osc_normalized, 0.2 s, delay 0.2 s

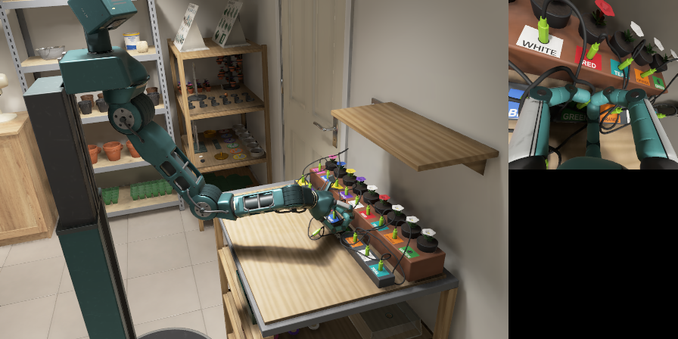R 688 -185 78, 78 -26 -57, -28 -96 6, 2, tips 0 -14 137, 4 2 136, -8 5 135. Base. Camera 115 -1185 808, 23 87 -43, 96 -28 -5

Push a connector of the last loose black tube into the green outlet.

[-0.034, 0.011, -0.009, 0.000, 0.000, 0.000, 1.00, 0.000, 0.000, 0.000, 0.000, 0.000, 0.000, 0.000, 0.000, 0.000, 0.000, 0.000, 0.000]
